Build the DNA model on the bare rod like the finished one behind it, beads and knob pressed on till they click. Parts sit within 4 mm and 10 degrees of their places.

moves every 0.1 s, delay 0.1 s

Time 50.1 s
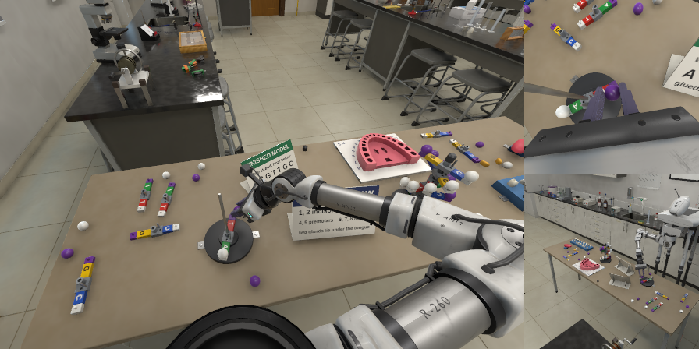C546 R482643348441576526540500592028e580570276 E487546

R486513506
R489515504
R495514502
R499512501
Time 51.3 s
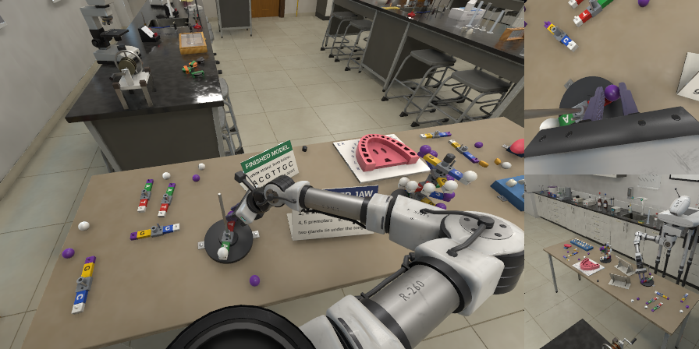C545 R477652352439575523540504592027e576577285 E487546

hold
hold
hold
R501514501
R501509501
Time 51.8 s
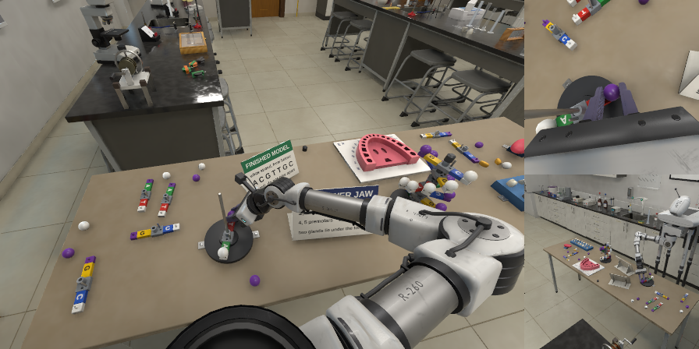C545 R477653351439575523540504592027e577578285 E487546

R501503501499500497500
R501497501501500498500
R500494500502500498500
R500492500503500499500
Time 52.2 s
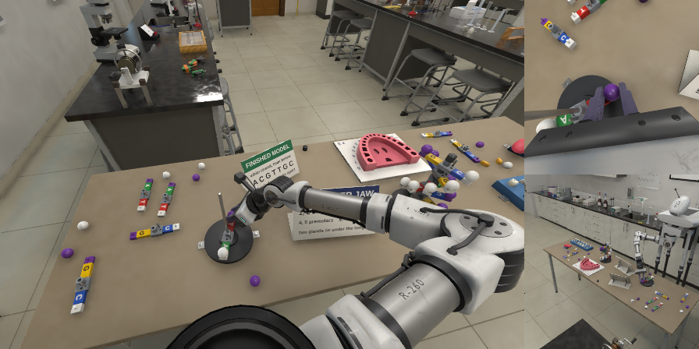C546 R477653350440577523540503592027e577575284 E487546

hold
R500498500501500500500
R500500500
hold
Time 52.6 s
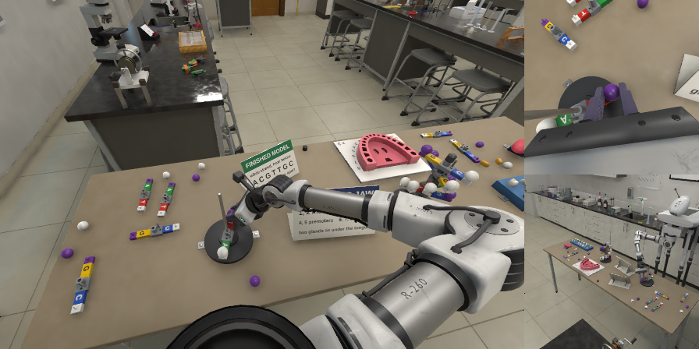C546 R477651350441577525540500592027e577573284 E487546

hold
hold
hold
R501500500
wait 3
R500503500
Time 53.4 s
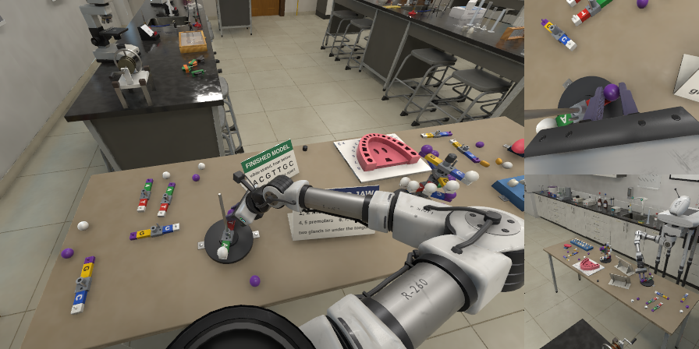C546 R477651350441576526540500592027e577573284 E487546

R500505500500500500510
R500504500
hold
hold
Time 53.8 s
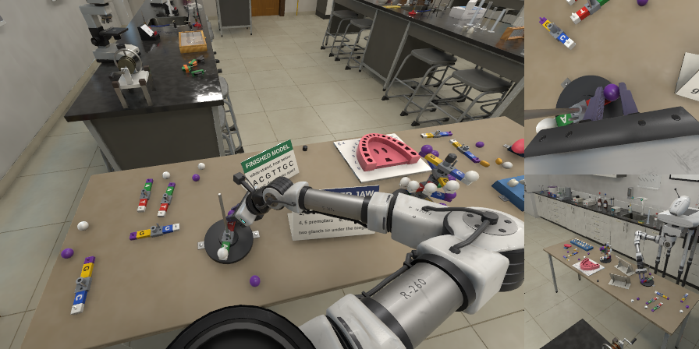C546 R477652350441576526540500592029e577574284 E487546

hold
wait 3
R502496499
R503491499500500500504
R505486498500499500500
